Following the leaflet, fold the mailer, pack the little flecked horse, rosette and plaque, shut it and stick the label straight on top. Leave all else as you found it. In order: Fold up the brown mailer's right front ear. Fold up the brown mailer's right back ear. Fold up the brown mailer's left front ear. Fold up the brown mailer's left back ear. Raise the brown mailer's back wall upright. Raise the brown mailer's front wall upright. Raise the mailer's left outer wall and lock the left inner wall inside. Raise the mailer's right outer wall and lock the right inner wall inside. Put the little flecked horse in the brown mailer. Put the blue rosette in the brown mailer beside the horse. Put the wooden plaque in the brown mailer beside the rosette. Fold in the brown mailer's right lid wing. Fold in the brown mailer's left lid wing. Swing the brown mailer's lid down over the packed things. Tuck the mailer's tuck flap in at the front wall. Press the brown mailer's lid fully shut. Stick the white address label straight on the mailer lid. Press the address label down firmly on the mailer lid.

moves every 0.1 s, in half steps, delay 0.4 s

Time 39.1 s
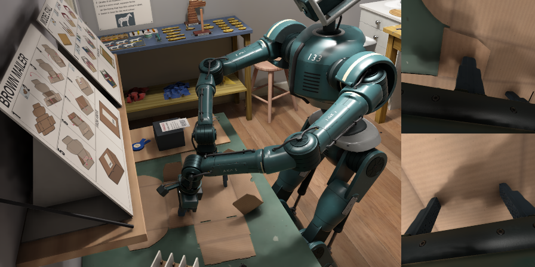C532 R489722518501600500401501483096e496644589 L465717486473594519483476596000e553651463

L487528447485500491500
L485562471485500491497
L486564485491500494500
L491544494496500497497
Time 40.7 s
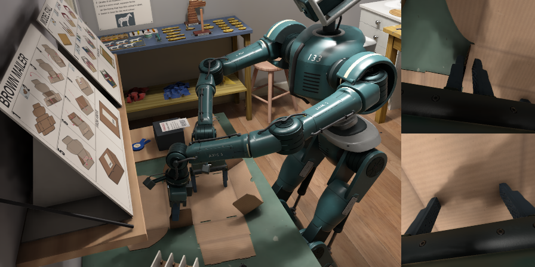C532 R489722518501600500401501483096e496644589 L462711474484599497483500599015e544645472

hold
L497504495500500500500
hold
hold
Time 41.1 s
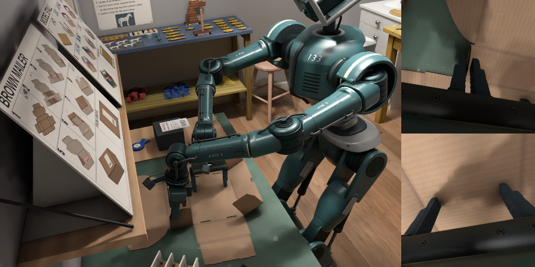C532 R489722518501600500401501483096e496644589 L462711474484599497483500599005e544645473

L503500496497500504500
L509494497496500510500
L516488499498500512500e538482444
L522486502498500514500
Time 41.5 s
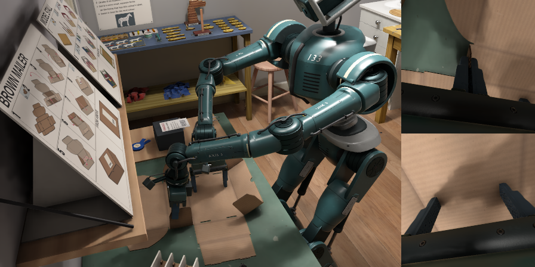C532 R489722518501600500401501483096e496644589 L462711475484599498483500599003e544645473

L528486503497502516500
L535486506497502516500
L541490507498502510500
L545496510
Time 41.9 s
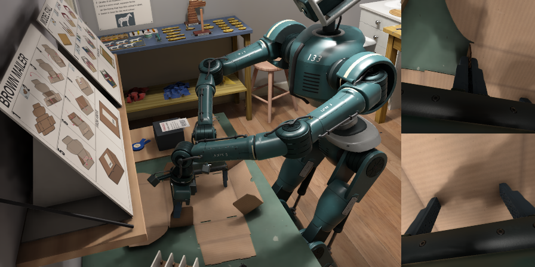C532 R489722518501600500402501482096e496644589 L464710475477597496483500599003e549643465

L549504510
L553512511
L551520511
L549528510
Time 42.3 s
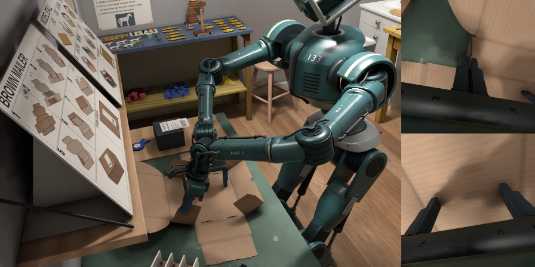C532 R490722518501600500402501481096e496644588 L472706476464593493483500598003e561641452

L545534510e520504487
L539540509501502492500e514504492
L527544507
R499532506 L517546505
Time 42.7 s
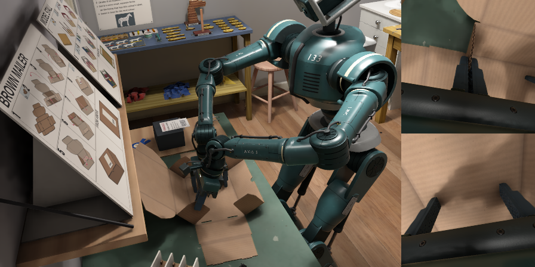C532 R490722518501600500402501481096e496644588 L480706477463593493483500598003e566641448

R501500506 L508548501502502486500
R507462507e490466512 L502546500503502480500
R509424508 L502542500501502480500
R514410513 L506538501501502480500
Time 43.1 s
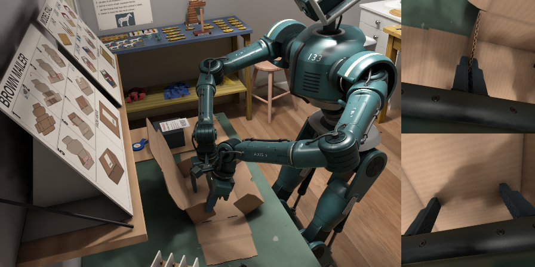C532 R490722518501600500402501481096e496644588 L488710478463593494482500598004e571641445

R522418524 L506540499501500480500
R532430538 L506540499499500480500
R540450551 L506542499499500480500
R544468564e490468559 L506540499501500480500
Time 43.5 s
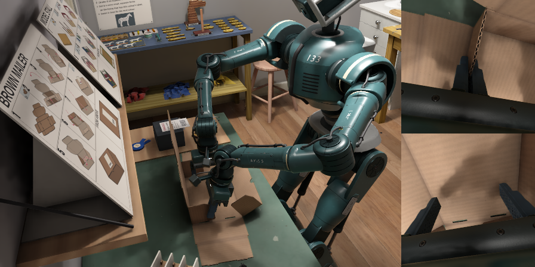C532 R491713519501600500402501483096e494638591 L488717479472596496483499599003e568644447

R544486572 L506534499e481510517
R541500570 L506534499497500491500
R526504541
R508504514
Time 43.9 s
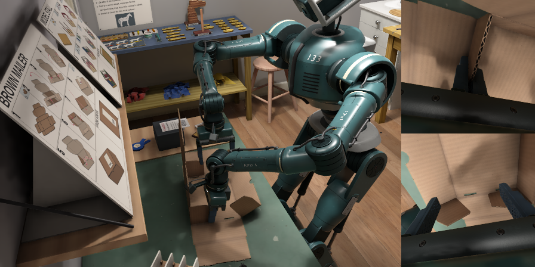C532 R498698528500600500401500483096e491629601 L489721479483599498483499599003e564646450

hold
hold
hold
hold
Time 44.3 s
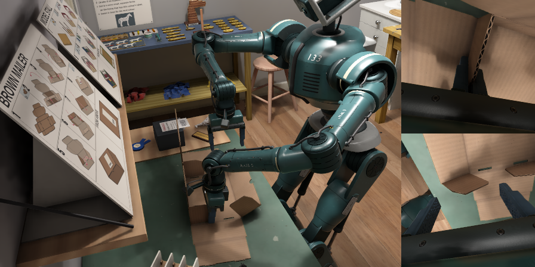C532 R507695541500600500401500483096e490625613 L489722479487599499483499599003e562646452

R497502495
hold
hold
hold
R496532497 L506536499499500496497
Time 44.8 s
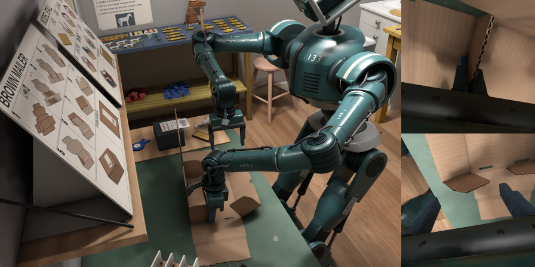C532 R507695542500600500401500483096e490625613 L489722479488599499483499599003e562646452

R494558497 L506540499
R488550498
R480526497500500500495 L506540499499502496504
R470504495
R463490494500500500495
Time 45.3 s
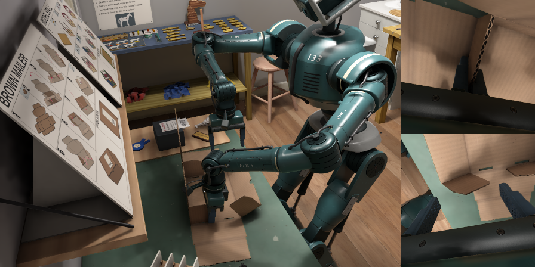C532 R507698541500600500401500483096e490626612 L489722479488599499483499599003e562646452

R457490493500500500495
R455496492500500500495
R450506494500500500495
R448512493500500500495
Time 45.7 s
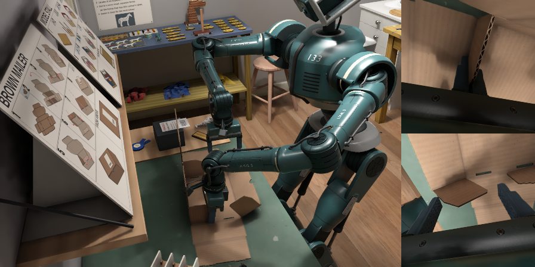C532 R503703541500600500401500483090e490630612 L489722479488599499483499599002e562646452

R450518494502502502494
R457522493
R465524494e500506488
R472526495e501506494
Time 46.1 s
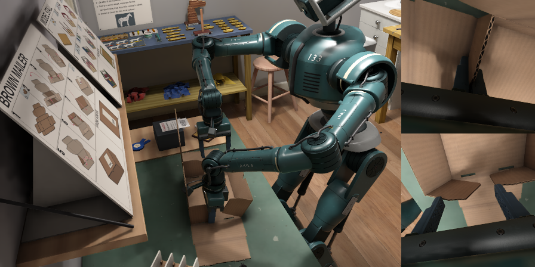C532 R495701539501600500402501483082e490630612 L489722479487599499483499599002e562646452

R482526497e501508496
R484530499500500502495
R492530501
R498528502502500500495
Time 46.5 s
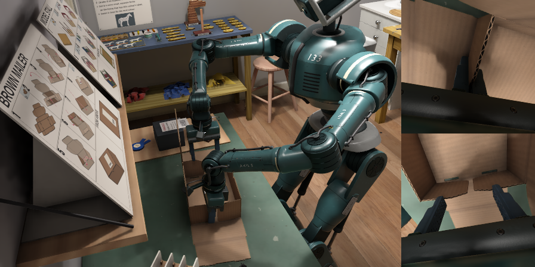C532 R486704538501600500401501483075e490631611 L489722479488599499483499599002e562646452

R500528502
R498528502502500498495 L506540499
hold
R498528502504500499495
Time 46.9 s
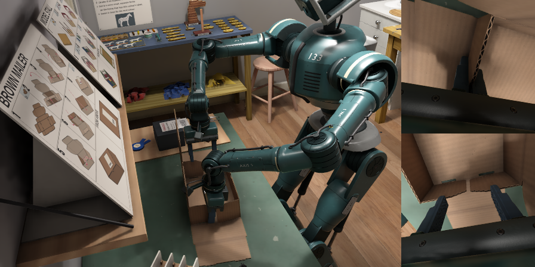C532 R485704538500600499401499483070e490631611 L489722479487599499483499598002e562646452

hold
hold
R498532502 L500528498499502496512
R498534502 L496516497
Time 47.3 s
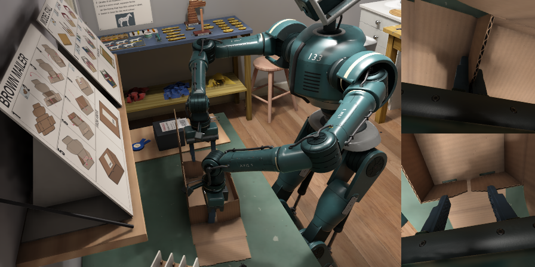C532 R485704538500600499402499483057e490631611 L489722479487599499483499598002e562646452

R496536501 L494510497
L493498505
L493464503501500496500
L494424499501500496500
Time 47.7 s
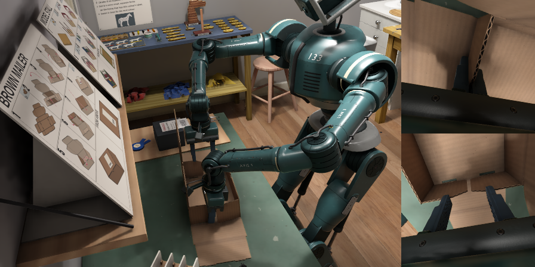C532 R485704538499600499402499483056e490631610 L489722479488599499483499598006e562646452

L495406493501502496500
L499414484501502494486e504454490
L508446453e517468483
L515482421501500494500e530488477
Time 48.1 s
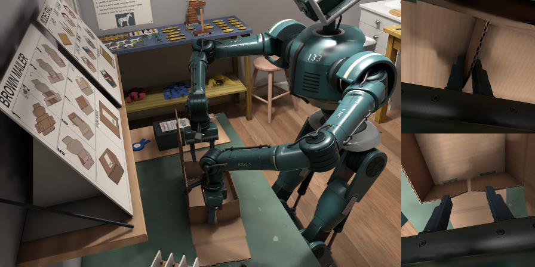C532 R485704538500600500402500483055e490632610 L488718479490600499483500599014e561644452

L518510406501500494500e530502479
L516522407501502496500e525508482
L513532409501502496500e520510487
L511540409501500494500
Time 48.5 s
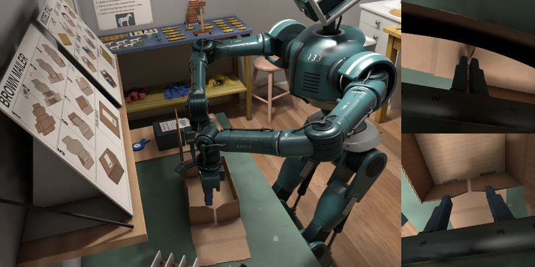C532 R485704538500600499402500483055e490631610 L489700474492600499484500599001e563635449

L510542408499500494500
L509546414499502496500
L507564436501502496500
L502580464
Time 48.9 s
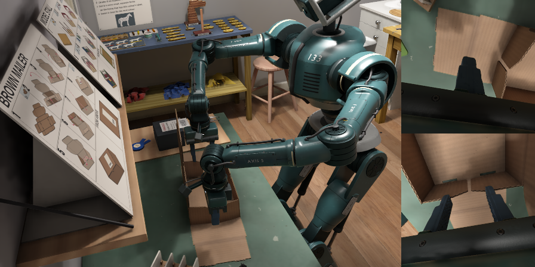C532 R485704538500600500402500483055e490632610 L493703453495600500485500599000e569637445

L500566488498500498500
L499540504
L497520520
L493508529
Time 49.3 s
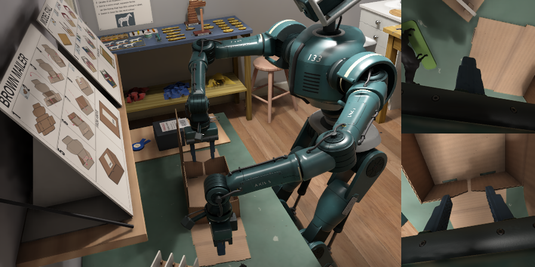C532 R485704538500600500402500482055e490632610 L496716435499600501486499599000e567645448

L492502523e498492500
L490496521
L493486517512502500500
L493480519522502502500
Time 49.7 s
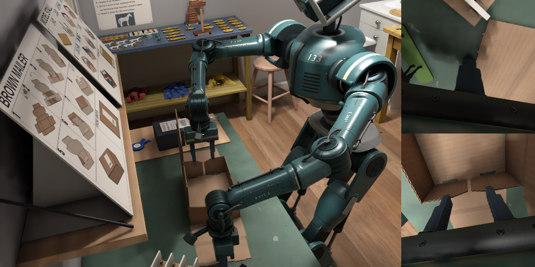C532 R485704538500600500402500482055e490632610 L496723436500600499486500599000e567647448

R502534502500502500500 L492478525532502503500
L491476529540502505500
L490474537543502507500
L488472545539502507500
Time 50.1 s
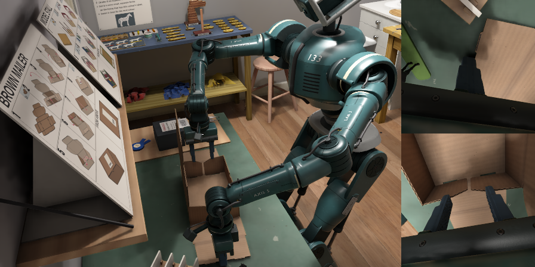C532 R484704538500600500402500482055e490632610 L496721437500600500485500599000e567645448

L489476553526502502500
L488482559510502500500
L490484549490500496500
L488494549476500496500e505476493
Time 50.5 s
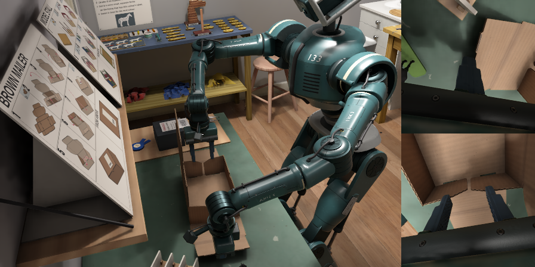C532 R484704538500600499402500483055e490632611 L496713440495596528486472595000e568646447

L488492549468502495500
L488484547465502494514
L490470545468500495500
L489456541476500496526
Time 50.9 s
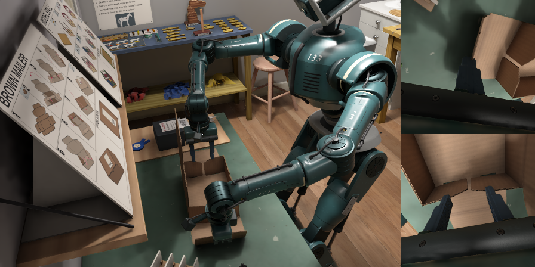C532 R484704538500600499402500483055e490632611 L494707450495596529486471595000e570642446

L490454537486502498500
L490458535498502500522
L490470537512502500500
L491484541522502502520
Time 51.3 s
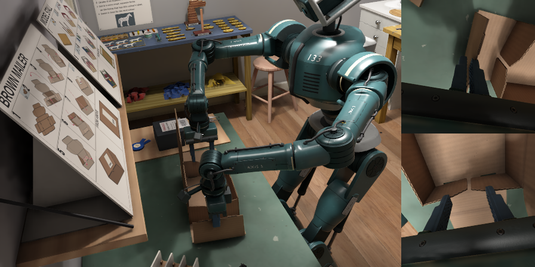C532 R485704538501600499401501483057e490632611 L493701459499600504485496599015e567636447

L490500545526502502500
L491508543526500502519e500510500
L491514541526500502500
L491522541528500503519
